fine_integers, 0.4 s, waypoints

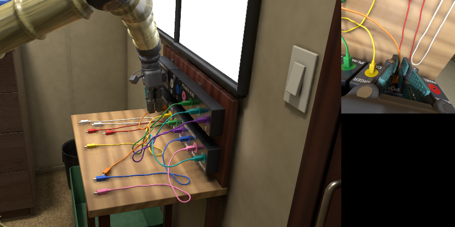R 749 -288 844, 10 -5 -99, 38 93 -1, 12. Camera -18 -1250 1366, 60 69 -41, 76 -65 4
74943,-28804,84384,5781,29728,-498,1184

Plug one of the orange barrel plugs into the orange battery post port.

74949,-28847,84346,5796,29732,-519,2602
